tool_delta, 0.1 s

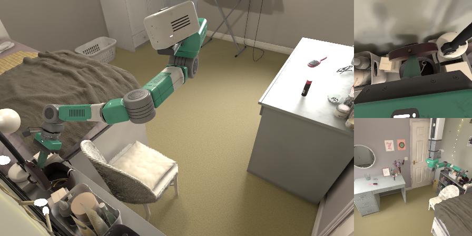R -587 741 556, -39 74 -54, -81 0 59, 0. Base. Camera 1739, -3 68 74, 100 5 0

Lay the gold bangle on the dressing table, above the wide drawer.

R513499510500499500500 B500500500
